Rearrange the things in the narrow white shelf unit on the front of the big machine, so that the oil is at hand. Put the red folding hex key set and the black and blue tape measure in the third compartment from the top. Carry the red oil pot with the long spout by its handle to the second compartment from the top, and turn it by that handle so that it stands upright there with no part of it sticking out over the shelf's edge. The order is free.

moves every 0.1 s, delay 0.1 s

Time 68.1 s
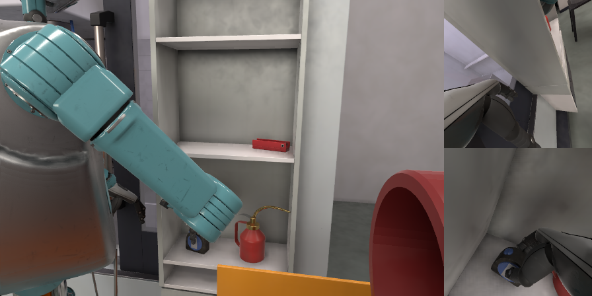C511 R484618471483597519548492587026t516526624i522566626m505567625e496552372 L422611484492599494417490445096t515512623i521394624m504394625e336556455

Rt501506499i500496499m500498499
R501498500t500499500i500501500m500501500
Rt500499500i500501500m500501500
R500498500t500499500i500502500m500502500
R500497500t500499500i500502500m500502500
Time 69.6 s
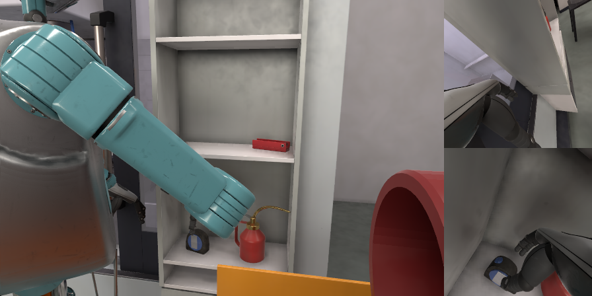C511 R485606470483597519549491587058t515510625i521583626m505583625e501548369 L422611484492599494417490445096t515512623i521394624m504394625e336556455

hold
R500500499500499498500t500506500i500495500m499494500
R501500498501496494500t500512500i500490500m499489500
R502498497501492489500t500512500i500489500m500488500e505496498
R503497496502489484500t500511500i500487500m500488500
R504496494503486479500t500510500i500493500m500495500
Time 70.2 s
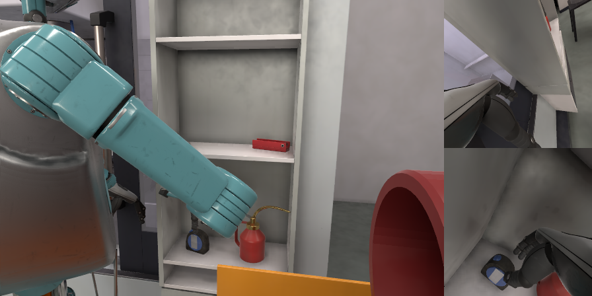C511 R486606469492598519540485590036t515521625i521572626m504571626e502548369 L422611484492599494417490445096t515512623i521394624m504394625e336556455

R505496492503483474500t500504500i500493500m500494500
R506496492504481471500t500505500e507494492
R506498492504480470500t500505498i500494498m500497499e508494492
R507499491504480470500t500502499i500499499
R508500490503480470500
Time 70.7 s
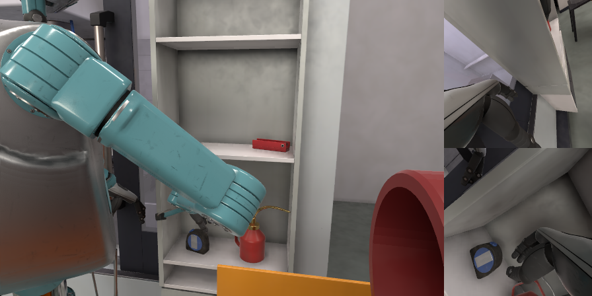C511 R491604465532590529498470595017t515531624i521562625m504564625e505545365 L422611484492599494417490445096t515512623i521394624m504394625e336556455

R509501490503480470500m500500501
R510502491503480470500
R511503492503480471500e505495490
R511503493502481472500
R511503495502483475500
